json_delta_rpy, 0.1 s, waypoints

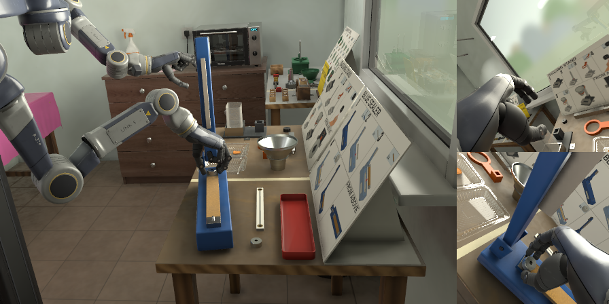R 495 54 83, -1 0 -100, 98 21 -1, 27, tips 16 26 125, 24 68 126, 6 68 125, -10 40 63, -21 39 57. L 451 379 273, 68 18 -71, -68 -18 -71, 48, tips 15 -15 124, 24 -78 125, 6 -79 125, -10 -40 66, -21 -39 59. Base. Camera 511 -1008 554, 3 93 -37, 100 -6 -7

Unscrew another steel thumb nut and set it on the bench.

{"right": {"position": {"x": 1.0, "y": 0.0, "z": 0.0}, "rotation": {"roll": -0.1, "pitch": -0.7, "yaw": -30.9}, "grip": 0.05, "thumb": {"thumb_x": -0.2, "thumb_y": 7.1, "thumb_z": -0.6}, "index": {"index_x": -0.6, "index_y": -6.6, "index_z": -0.6}, "middle": {"middle_x": 0.0, "middle_y": -4.9, "middle_z": -0.3}, "ring": {"ring_x": 0.0, "ring_y": 0.0, "ring_z": 2.9}, "little": {"little_x": 0.0, "little_y": 0.0, "little_z": 2.9}}, "left": {"position": {"x": 1.2, "y": 0.2, "z": -0.5}, "rotation": {"roll": -0.2, "pitch": 0.2, "yaw": 0.6}, "thumb": {"thumb_x": 0.1, "thumb_y": 0.2, "thumb_z": 0.0}, "index": {"index_x": 0.0, "index_y": -0.2, "index_z": 0.0}, "middle": {"middle_x": 0.0, "middle_y": -0.2, "middle_z": 0.0}, "ring": {"ring_x": -0.1, "ring_y": -0.3, "ring_z": 0.1}, "little": {"little_x": -0.4, "little_y": 0.1, "little_z": -0.1}}, "base": {"forward": 0.0, "left": 0.3, "turn_left": 0.0}}
